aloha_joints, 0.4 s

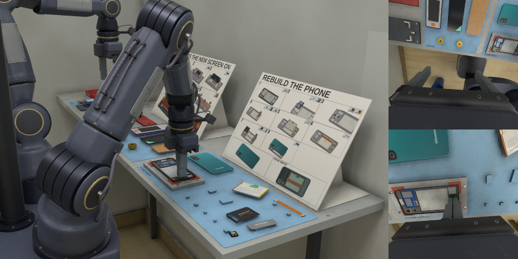R joints -26 41 8 102 -28 52 56, 412 -2 33, 0 0 -100, -6 -100 0, 1. L joints -5 -3 -11 96 -21 85 -5, 355 346 241, 0 0 -100, 0 -100 0, 110. Torso joints 508. Base. Camera -146 -949 515, 51 80 -31, 85 -53 0
[-0.089, -0.047, -0.200, 1.674, -0.359, 1.480, -0.085, 1.00, -0.449, 0.719, 0.133, 1.774, -0.493, 0.909, 0.972, 0.01, 0.508, 0.000, 0.000, 0.000]

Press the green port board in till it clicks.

[-0.089, -0.047, -0.200, 1.674, -0.359, 1.480, -0.085, 1.00, -0.449, 0.727, 0.130, 1.778, -0.498, 0.896, 0.976, 0.00, 0.508, 0.000, 0.000, 0.000]
